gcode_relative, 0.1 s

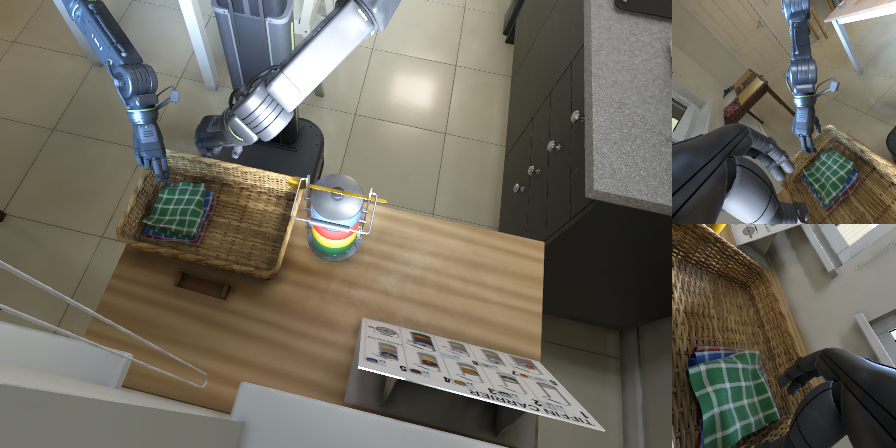R 464 -58 132, 19 -12 -97, 83 55 9, 56, tips 12 5 104, 20 73 105, 5 74 105, -8 34 55, -18 33 50. L 516 160 357, -1 -4 -100, 11 99 -4, 29, tips 13 -18 105, 20 -60 106, 6 -60 105, -8 -34 55, -18 -33 50. Base. Camera 945 436 1069, -42 -5 -91, -21 98 4

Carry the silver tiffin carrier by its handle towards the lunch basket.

T1 G91 G1 X0.1 Y-1.8 Z8.9 A0.0 B0.0 C0.0 S56.2
